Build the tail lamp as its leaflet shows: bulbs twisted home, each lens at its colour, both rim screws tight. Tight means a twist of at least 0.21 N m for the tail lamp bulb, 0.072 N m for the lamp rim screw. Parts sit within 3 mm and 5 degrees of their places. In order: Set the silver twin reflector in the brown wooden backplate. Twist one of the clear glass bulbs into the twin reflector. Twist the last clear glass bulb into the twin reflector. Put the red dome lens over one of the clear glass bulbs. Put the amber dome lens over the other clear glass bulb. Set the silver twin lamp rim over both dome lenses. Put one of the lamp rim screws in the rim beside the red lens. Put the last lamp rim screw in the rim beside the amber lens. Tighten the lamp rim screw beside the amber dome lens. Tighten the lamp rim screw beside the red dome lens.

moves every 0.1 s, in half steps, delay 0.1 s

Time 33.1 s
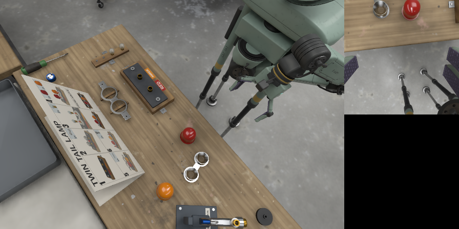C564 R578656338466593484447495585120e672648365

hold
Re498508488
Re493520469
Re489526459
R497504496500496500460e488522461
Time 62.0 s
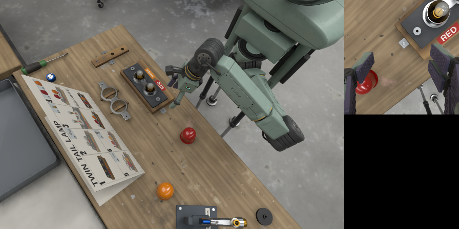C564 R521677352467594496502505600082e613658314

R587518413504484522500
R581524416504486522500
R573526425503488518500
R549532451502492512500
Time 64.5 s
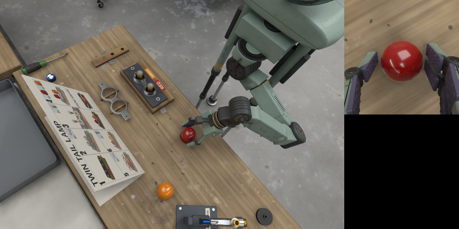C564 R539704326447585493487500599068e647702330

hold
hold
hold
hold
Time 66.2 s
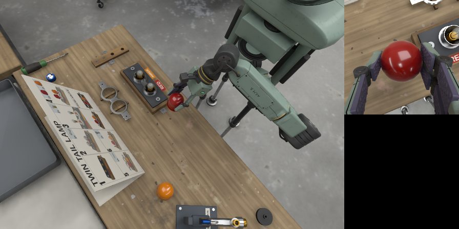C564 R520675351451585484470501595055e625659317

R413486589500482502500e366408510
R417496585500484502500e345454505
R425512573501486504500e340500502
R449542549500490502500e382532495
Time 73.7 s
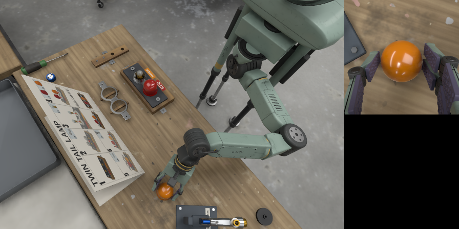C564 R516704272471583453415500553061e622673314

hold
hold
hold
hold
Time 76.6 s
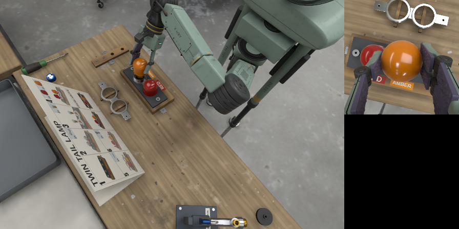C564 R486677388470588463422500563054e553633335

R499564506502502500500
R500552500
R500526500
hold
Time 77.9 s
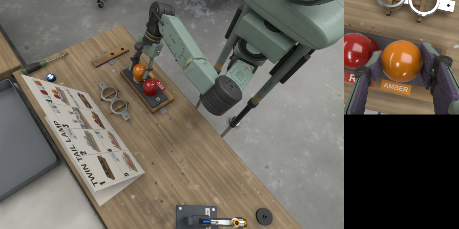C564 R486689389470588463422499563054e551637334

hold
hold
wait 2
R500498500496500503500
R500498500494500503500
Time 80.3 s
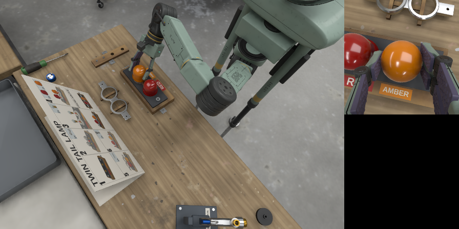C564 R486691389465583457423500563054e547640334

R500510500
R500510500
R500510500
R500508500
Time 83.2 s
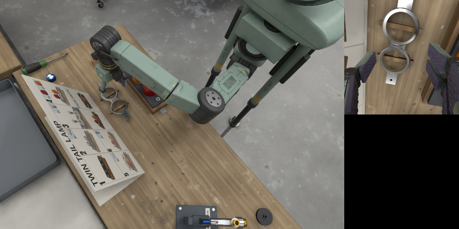C564 R461690365498600497569504572076e543652332

R499536492504518497500
R500522498
hold
R500500500
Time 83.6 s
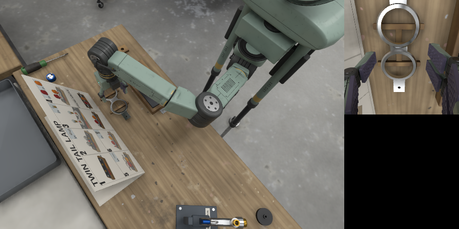C564 R461696363500600500578500563076e542656330

hold
R500502500500500500492
R500508500
R500518498
R500530498
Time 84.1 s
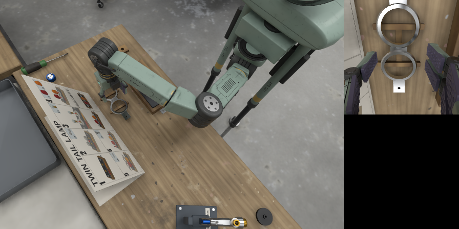C564 R461697363500600500578500563070e542657330

R500540500
R500542500
R500532500
R500516500
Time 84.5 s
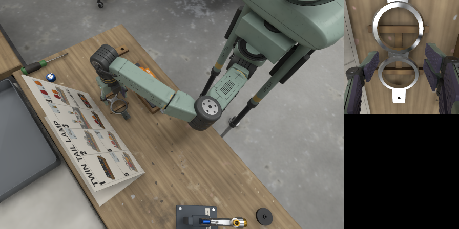C564 R461704363500600500578500563068e543660329

hold
hold
hold
R500500500500500500472
hold
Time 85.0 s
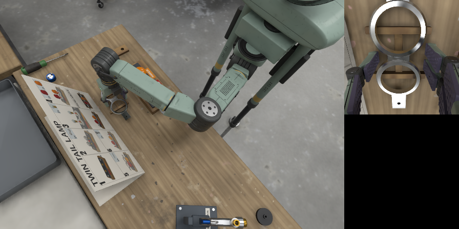C564 R461706363500600500578500563068e543661329

hold
hold
hold
hold
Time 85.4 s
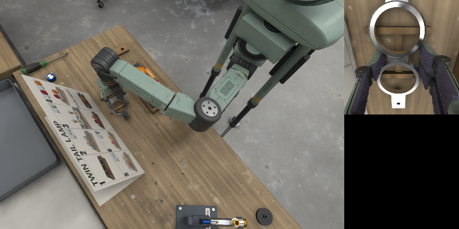C564 R461706363500600500578500563052e543661329

hold
hold
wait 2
R500476500
R500448500
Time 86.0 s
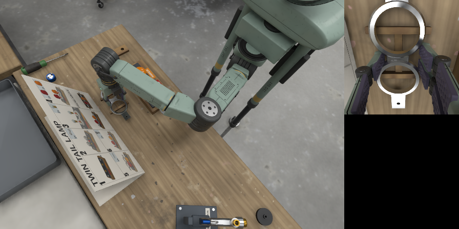C564 R461706363500600500578500563052e543661329

R500418502
R507400505
R525398516
R550408530
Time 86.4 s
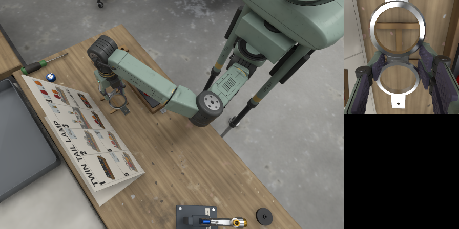C564 R461691364500600500578500563052e543654331

R574434545
R590464552
R599482559
R597492557
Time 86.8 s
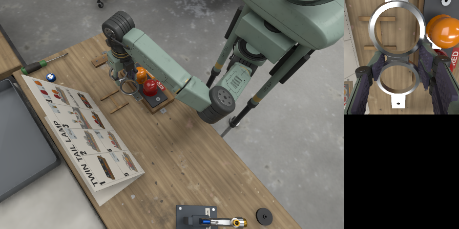C564 R476677372499600499578501563052e550645330

R576518546
R550544530e515522481
R523554515e503532483
R509546505
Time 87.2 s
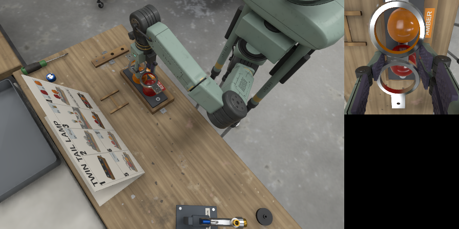C564 R492680382499600499578501563052e557646325

R502524502
R500508500
hold
hold
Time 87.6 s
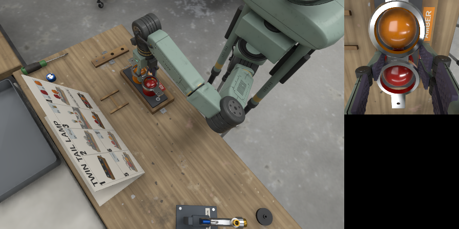C564 R492686382500600500578500563052e557649324

R500500500
R500504500
R500508500
R500510500
R500510500
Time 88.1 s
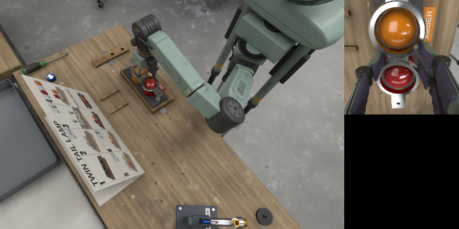C564 R492688382500600500578500563052e557650323

R500510500
R500510500
R500510500
R500510500
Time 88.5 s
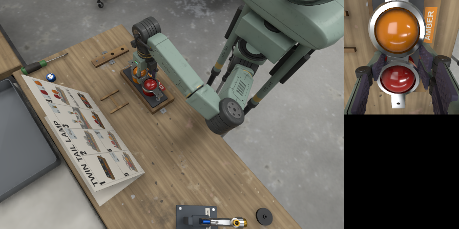C564 R492690382500600500578500563052e557651323

R500510500
R502510500
R502510500
R500510500
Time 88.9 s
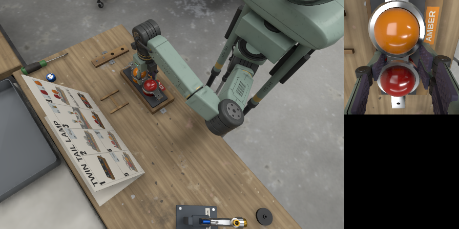C564 R493692382500600500578500563052e557652323

R500510500
R500510500
R500510500
R500512500
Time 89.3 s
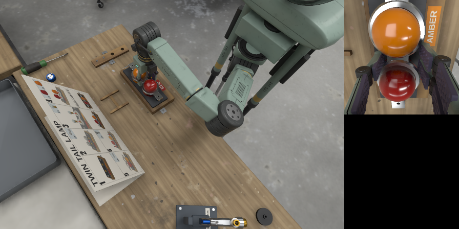C564 R493694382500600500578500563052e557653322

R500510500
R500510500
R500510500
R500510500
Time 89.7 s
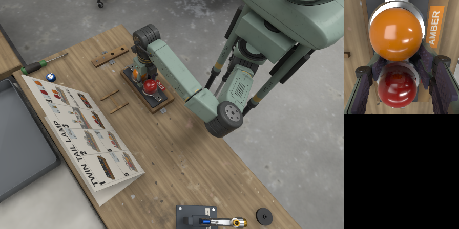C564 R493697382500600500578500563052e557654322

hold
R500502500
hold
hold
R500500500
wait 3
R500500500500500500516
hold
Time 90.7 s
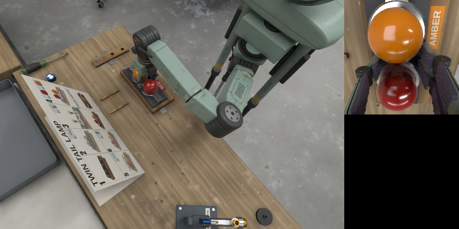C564 R493698382500600500578500563052e557655322

hold
hold
hold
hold
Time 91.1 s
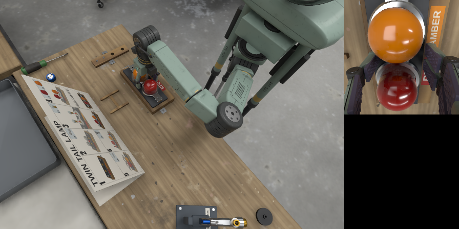C564 R493698382500600500578500563068e557655322

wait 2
R500476500
R500448500
R498418502
R491406506500496500460
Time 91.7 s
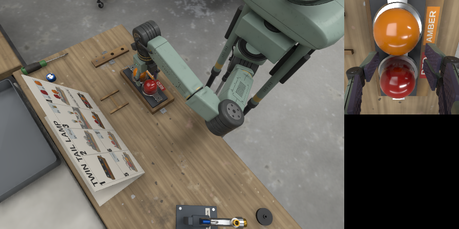C564 R493691382500600500578500563068e557652323

R460432529500478500460
R430476552500460498460
R407510566500448498462
R405528566498446500500
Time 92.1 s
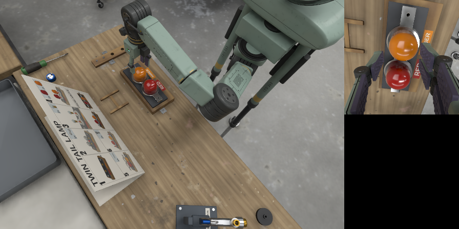C564 R482679390501600500564499577050e550643331

R405534566498446502500
R404536568500446502500
R402536569500446502500
R405536566498446502500
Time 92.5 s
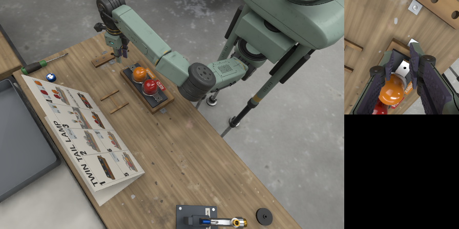C564 R462686404502600500530499595024e533641347

R413540563498450502500
R424542555499456504500
R451544534501472504500
R478540514500488502500
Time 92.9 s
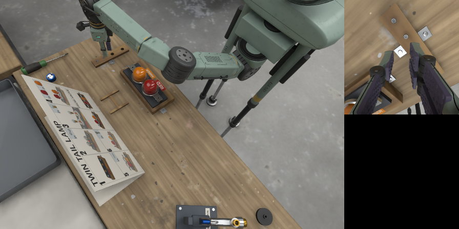C564 R445695417501600500495500600024e518646366

R492528501500496502500
hold
hold
hold
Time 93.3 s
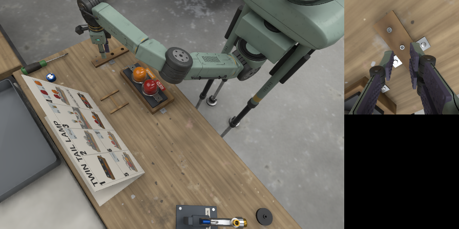C564 R444698417501600500493500600024e518647366

R500508502500500500492
R500518502
R500530500
R498534500
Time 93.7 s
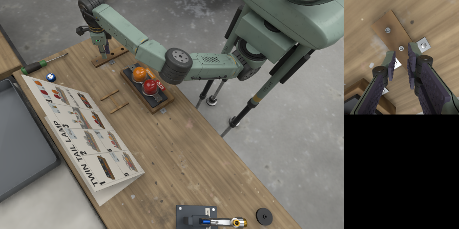C564 R444701417501600500493500600016e517648366

R500524500
R500510500
hold
hold
R500500500500500500484
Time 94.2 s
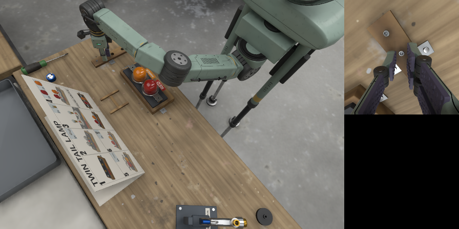C564 R444705417501600500493500600016e517650365

hold
hold
hold
hold
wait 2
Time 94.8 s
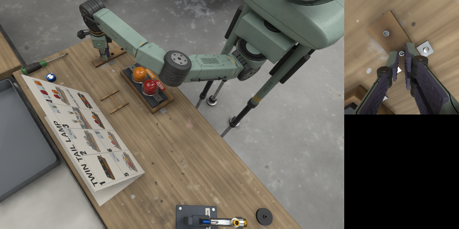C564 R444705417501600500493500600009e517650365

hold
hold
hold
R500476500
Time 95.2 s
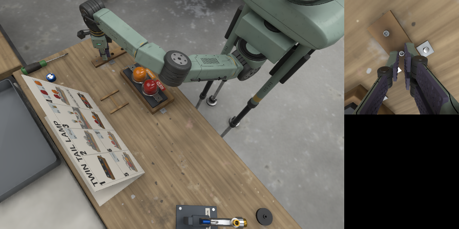C564 R444705417501600500493500600008e517650365

R502450500
R507422495500496500500
R518410485500492500500
R539412467500482500500
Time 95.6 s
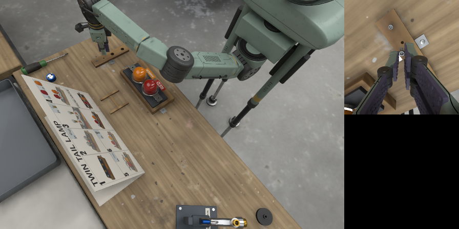C564 R445693416500600500491500600008e518646366

R561424450500474500500e548460448
R575442437500468500500e555480426
R582454432500464498500e562486421
R584460430499462496500e569478428
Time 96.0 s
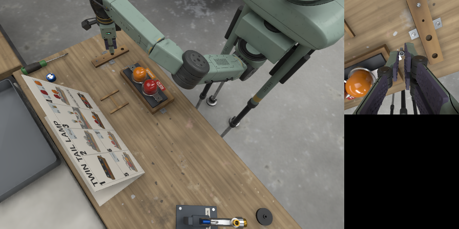C564 R458678405499600500472499596008e528638356

R584460431499462496500e570486432
R584460431500462498500e568498434
R584464430500464498500e575494441
R585468427500462498500e586486445
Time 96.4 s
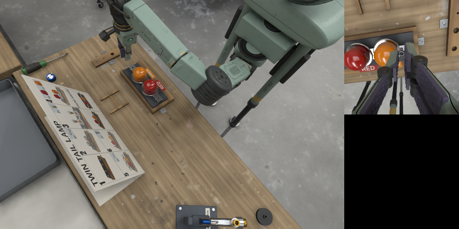C564 R478668389499600500444499583008e548635337

R586476429500462498500
R586502429502462498500
R584528430502464498500
R576554435500466498500
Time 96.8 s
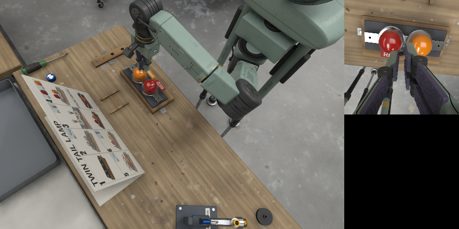C564 R494667376499600500426499567008e563633329

R568568444500470498500
R548580462502478498500
R528578475502486498500e536540474
R512564488
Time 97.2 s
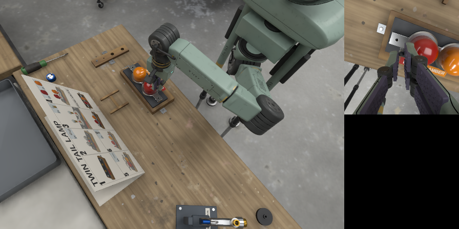C564 R506681366500600500415500552008e581639320

R506548497
R502524500
R500508500
hold
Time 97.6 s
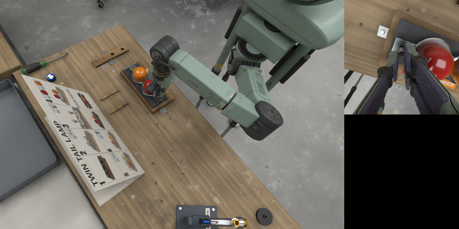C564 R507690365500600500414500551008e583644318

hold
R500500500
R500504502
R500508502
R500508502
R500508500
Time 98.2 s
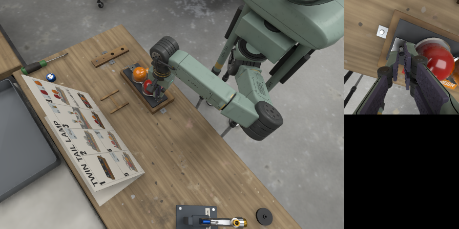C564 R507691365500600500414500551008e583644318

R500506500
R500506500
R500506500
R500506498
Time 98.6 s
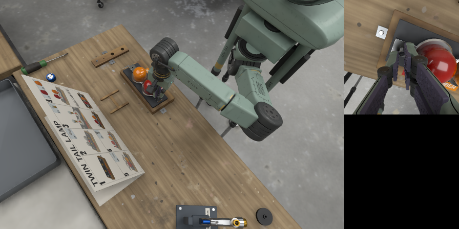C564 R507692365500600500414500551008e583644317

R500506498
R500508500
R500508500
R500506500
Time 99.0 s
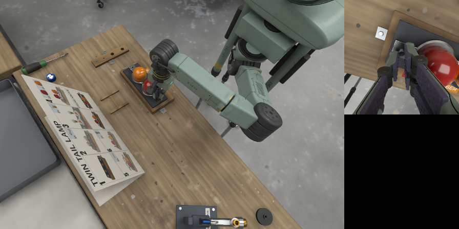C564 R507693365500600500414500551008e583645317

R500506500
hold
hold
R498500500
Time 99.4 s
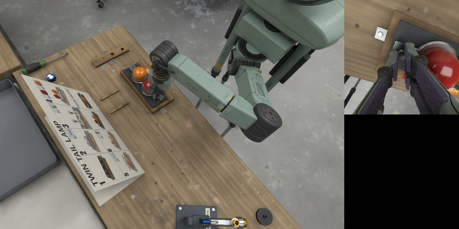C564 R507695365500600500414500551008e583645317

hold
hold
R502500498498550500500
R503500493500600500500
R503500493500620500500
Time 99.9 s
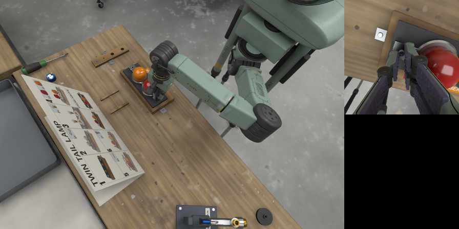C564 R507695365500600500421500562008e582647317

R501500492500620502500e495528493
R499500492500622502500e504508497
R497500492500624500500e504504497
R497500492500626500500e502500500
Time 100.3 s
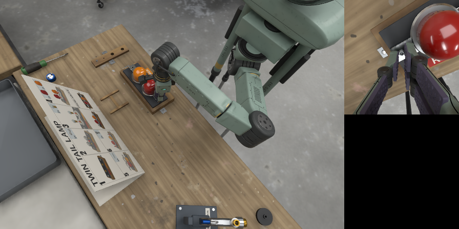C564 R508695363500600500509500600008e581654314

R495500493500622500500e502494502
R493500495500622502500e502494502
R493500497500624502500e500494502
R491500497500624500500e494500501
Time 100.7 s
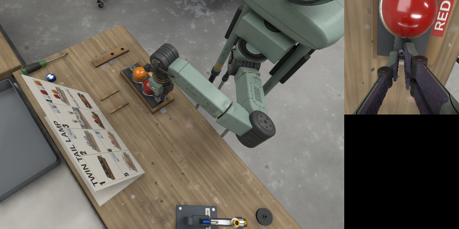C564 R507695362500600500577500564008e582653314

R492500499500622500500e494496503
R492500501500622502500e494502501
R492500503500622502500e496498501
R495500505500622500500e494496501
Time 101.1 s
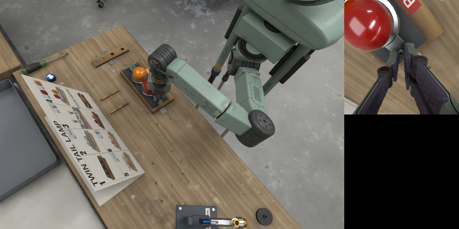C564 R506695361500600500595500469008e580653315

R495500505500624500500e492500501
R497500507500624500500e492502501
R497500507500622500500e492502501
R499500508500622500500
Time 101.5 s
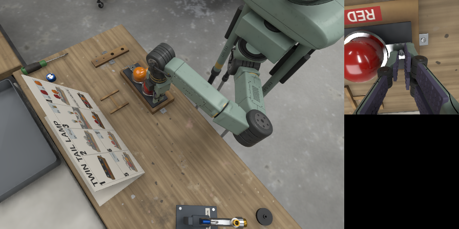C564 R504695362500600500544500410008e579653315

R501500506500616500500
R503500504502572500500
R502500502500526500500
hold
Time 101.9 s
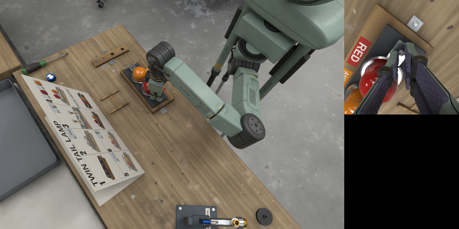C564 R504695364500600500472500404008e576658314

hold
R502500500500500498510
R502500500500500498508
hold
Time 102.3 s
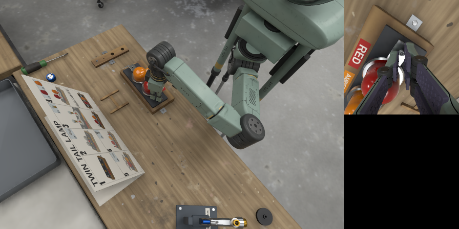C564 R505695364500600500469500405010e576658314

hold
hold
hold
R498476500
R498448500500498500500
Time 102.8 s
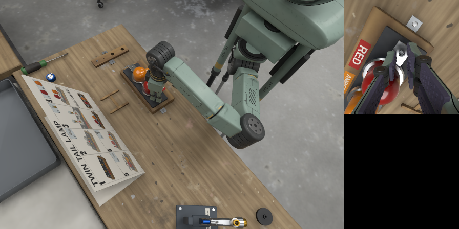C564 R505695364501600500469500405016e576658314

R491420506500490500500e491448518
R478410516500476500508e478432528
R453436534500450500500e457432537
R429468550500426500500e441436546
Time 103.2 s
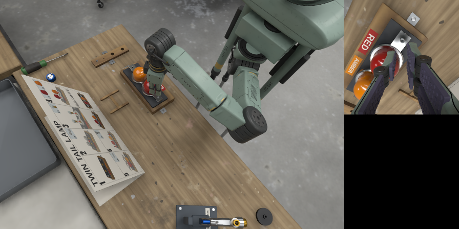C564 R503680365500600500477500403017e573649318

R418490556500416500500e433444551
R418494556500414502500e433458551
R418498556500414502500e423484549
R420504556500414502500e421498549
